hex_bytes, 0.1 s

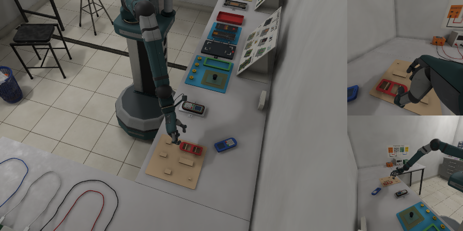R 55 1000 622, 59 77 -24, -36 -1 -93, 31, tips 16 15 107, 16 79 108, 6 43 74. Base. Camera 1863, 1 80 60, 100 -1 0

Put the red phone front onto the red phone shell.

8248038B682281E7EFAE2800800800800800800800800800800800800
